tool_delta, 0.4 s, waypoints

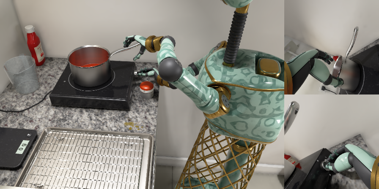R -13 764 1071, -98 14 11, 13 12 98, 3, tips 12 32 104, 18 47 105, 5 49 105. L -49 568 953, -58 80 15, 50 50 -71, 58, tips 13 -4 105, 18 -75 106, 3 -74 105. Camera 809, 0 65 76, 100 0 0

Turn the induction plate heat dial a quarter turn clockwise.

R501500500496500552497t506534480i498478489m500488494 L501499499500500500501t500500500i500500500m500500500
